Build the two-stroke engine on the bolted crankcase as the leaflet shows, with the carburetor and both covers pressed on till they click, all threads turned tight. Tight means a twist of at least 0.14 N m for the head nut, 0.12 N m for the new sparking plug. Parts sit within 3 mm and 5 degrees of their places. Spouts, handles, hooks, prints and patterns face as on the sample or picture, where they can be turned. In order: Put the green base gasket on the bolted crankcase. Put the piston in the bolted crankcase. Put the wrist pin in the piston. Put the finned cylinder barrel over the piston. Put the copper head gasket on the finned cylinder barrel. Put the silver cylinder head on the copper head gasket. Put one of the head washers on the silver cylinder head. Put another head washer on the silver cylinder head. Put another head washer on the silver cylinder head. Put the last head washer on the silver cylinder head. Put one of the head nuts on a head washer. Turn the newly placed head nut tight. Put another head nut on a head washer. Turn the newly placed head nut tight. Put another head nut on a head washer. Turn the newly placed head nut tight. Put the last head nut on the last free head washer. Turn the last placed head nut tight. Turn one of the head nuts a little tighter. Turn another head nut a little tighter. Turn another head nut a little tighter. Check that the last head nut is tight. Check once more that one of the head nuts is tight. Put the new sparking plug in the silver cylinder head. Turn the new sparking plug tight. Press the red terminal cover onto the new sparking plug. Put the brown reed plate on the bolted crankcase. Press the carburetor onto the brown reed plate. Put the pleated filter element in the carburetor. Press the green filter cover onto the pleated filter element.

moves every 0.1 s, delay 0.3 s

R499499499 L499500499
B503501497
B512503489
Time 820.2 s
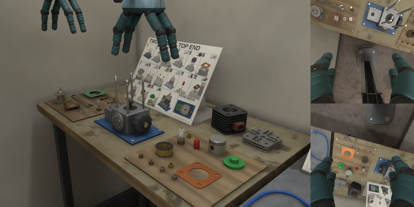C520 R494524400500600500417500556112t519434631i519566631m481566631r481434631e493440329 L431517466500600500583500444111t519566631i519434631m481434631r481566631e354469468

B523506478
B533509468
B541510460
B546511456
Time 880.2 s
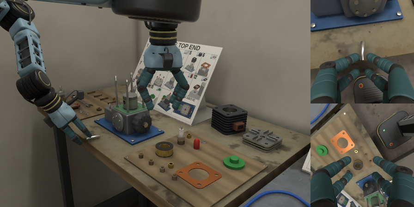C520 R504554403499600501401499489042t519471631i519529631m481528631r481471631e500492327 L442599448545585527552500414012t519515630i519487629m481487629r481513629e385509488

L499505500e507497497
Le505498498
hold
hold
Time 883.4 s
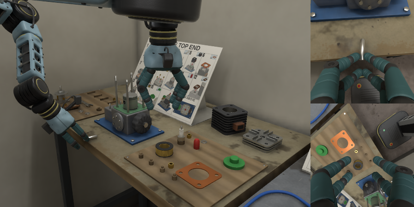C520 R504554403499600501401499489042t519471631i519529631m481528631r481471631e500492327 L440602447543584532559500419005t519510632i519488632m481494630r481507630e390510485

hold
Lt500496498i500507497m500503499r500497499
L499500500
hold
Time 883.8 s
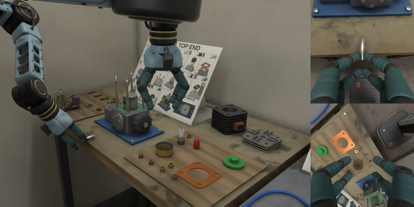C520 R504554403499600501401499489042t519471631i519529631m481528631r481471631e500492327 L439602446542584534562500422005t519510632i519488632m481494630r481507630e390512484

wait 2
Lt500497499i500505498m500502499r500498499
Lt500499500i500502500m500501500r500499500
Lt500501500i500499500m500499500r500501500
Lt500503500i500497500m500497500r500503500
Lt500505500i500495500m500495500r500505500
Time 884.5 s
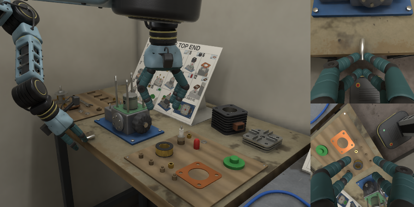C520 R504554403499600501401499489042t519471631i519529631m481528631r481471631e500492327 L439602446542584534562500422006t519510631i519488631m481494631r481507630e390512484

Lt500508499i500493499m500491500r500508500
Lt500505499i500496499m500492500r500508500
Li500499499
Li500501500
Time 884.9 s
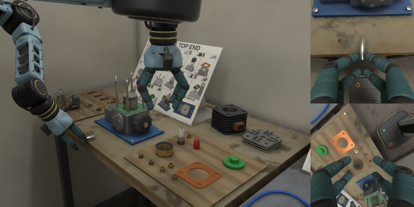C520 R504554403499600501401499489042t519471631i519529631m481528631r481471631e500492327 L439602446542584534562500422012t519513631i519485632m481491631r481510631e390512484

hold
Lm500499500
L499500500
L499501500
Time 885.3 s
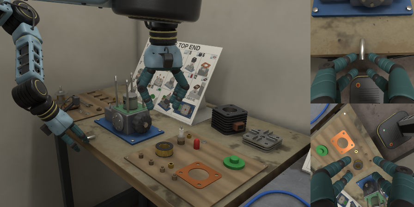C520 R504554403499600501401499489042t519471631i519529631m481528631r481471631e500492327 L439602446542584534562500422019t519518630i519482631m481483631r481517631e390512484

L499502500
L499502500
L499502500
L499502500
L499500500
L499499500
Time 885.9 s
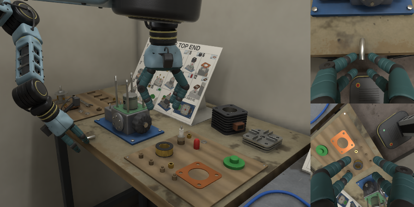C520 R504554403499600501401499489042t519471631i519529631m481528631r481471631e500492327 L440603446542584534562500422019t519518630i519482631m481483631r481517631e390512483

hold
hold
hold
hold
Lt500498500i500504500m500503500r500498500
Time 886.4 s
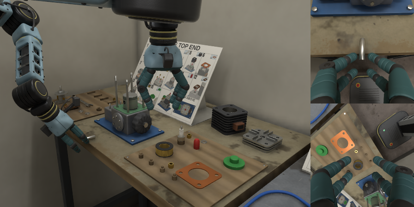C520 R504554403499600501401499489042t519471631i519529631m481528631r481471631e500492327 L440603446542584534562500422019t519518630i519482631m481483631r481517631e390512483

Lt500496500i500505500m500504500r500496500
Li500505500
Lt500496500i500505500m500504500r500496500
Lt500496500i500505500m500504500r500496500
Li500503500m500504501
Lt500502500i500500499m500504500r500496500
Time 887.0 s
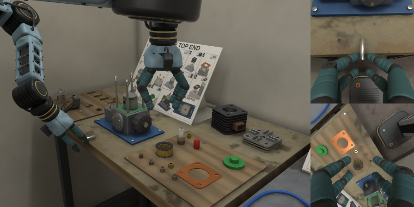C520 R504554403499600501401499489042t519471631i519529631m481528631r481471631e500492327 L440603446542584534562500422012t519515630i519486631m481486631r481515631e390512483

Li500500499m500505500r500496500
Lm500505500
Lm500505500r500496500
Lr500496500
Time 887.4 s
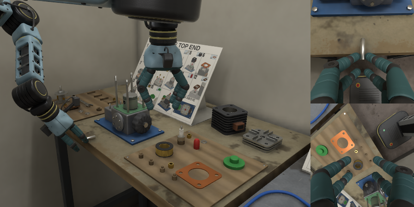C520 R504554403499600501401499489042t519471631i519529631m481528631r481471631e500492327 L439603446542584534562500422009t519513631i519488632m481490631r481511631e390512483

Lt500499500i500502500m500502499r500499500
Lt500494498i500509496m500510495r500492496
Lt500496500i500505500m500502499r500496500
Lt500499499i500502499m500504498r500496498
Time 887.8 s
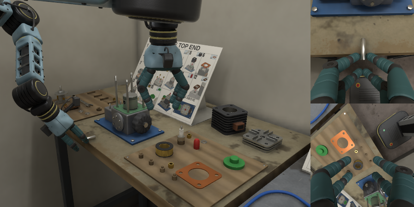C520 R504554403499600501401499489042t519471631i519529631m481528631r481471631e500492327 L440603446542584534562500422011t519515631i519488631m481494632r481508631e390512483

Lt500495498i500509496m500511495r500489495
Lt500490495i500517491m500519490r500482490
Lt500489495i500518491m500520489r500481490
hold
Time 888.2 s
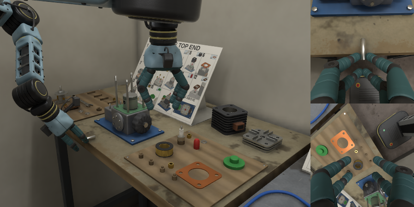C520 R504554403499600501401499489042t519471631i519529631m481528631r481471631e500492327 L439603446542584534562500422008t519514631i519489631m481494631r481507631e390512483

hold
L499497500t500489496i500518491m500521488r500480489
L499493500t500488495i500519490m500522487r500479488
L500485501i500520490
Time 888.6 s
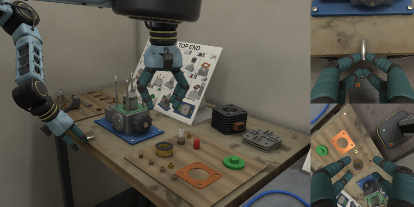C520 R504554403499600501401499489042t519471631i519529631m481528631r481471631e500492327 L440603446542584534562500422006t519513630i519491630m481495631r481506631e390512483

L504478502
L512474506500499500500
L520472509
L526472512500498500500
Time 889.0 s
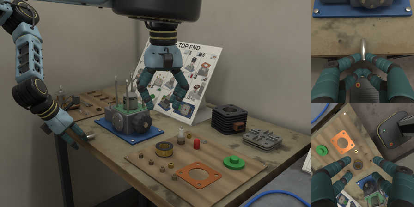C520 R504554403499600501401499489042t519471631i519529631m481528631r481471631e500492327 L440601446542584533562500422005t519513630i519491630m481496631r481506631e390511484

L528472514
L529471514
L528471514500499499500
L526473513500499499500
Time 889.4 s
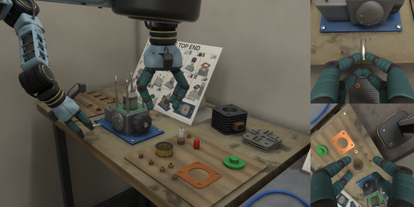C520 R504554403499600501401499489042t519471631i519529631m481528631r481471631e500492327 L446592448541585534563500423005t519513630i519491630m481496631r481506631e390505486

L524477512
L519484509
L513490506e506493497
Le504495498
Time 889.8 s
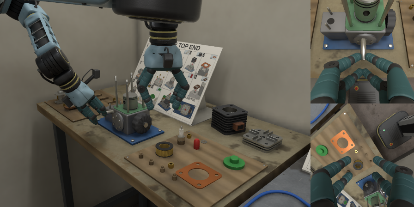C520 R504554403499600501401499489042t519471631i519529631m481528631r481471631e500492327 L456583453541584534564500423005t519513630i519491630m481496631r481506631e392499487

L502498502
hold
hold
hold
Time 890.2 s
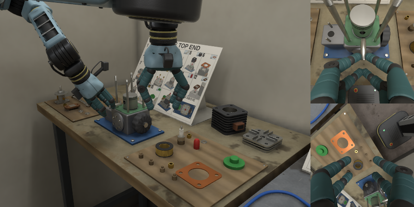C520 R504554403499600501401499489042t519471631i519529631m481528631r481471631e500492327 L461578456541584535565500424005t519513630i519491630m481496631r481506631e393496487

L499500500500499500500
hold
L499499501
L500499502
L501499503
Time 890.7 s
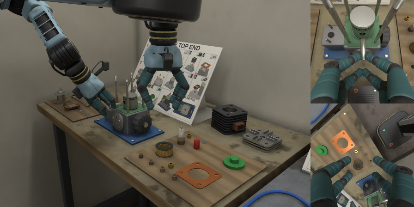C520 R504554403499600501401499489042t519471631i519529631m481528631r481471631e500492327 L461578456541584535565500424005t519513630i519491630m481496631r481506631e393496487

L502499504
L503499505
L504499505
hold
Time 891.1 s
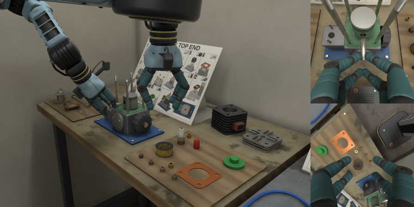C520 R504554403499600501401499489042t519471631i519529631m481528631r481471631e500492327 L462578457541584535565500424005t519513630i519491630m481496631r481506631e393496487

hold
hold
L499500500
hold
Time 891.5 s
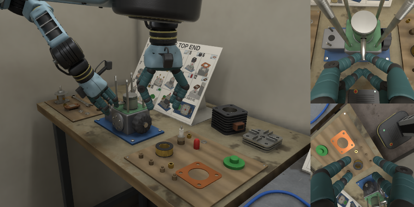C520 R504554403499600501401499489042t519471631i519529631m481528631r481471631e500492327 L463578459541584535565500424005t519513630i519491630m481496631r481506631e393495487

L500500500
hold
L500499501
L501499502
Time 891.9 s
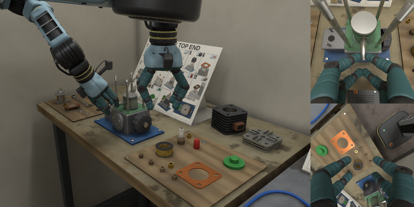C520 R504554403499600501401499489042t519471631i519529631m481528631r481471631e500492327 L464578459541584535565500424005t519513630i519491630m481496631r481506631e393495487

L502499503
L503499504
L504499504
L504500505
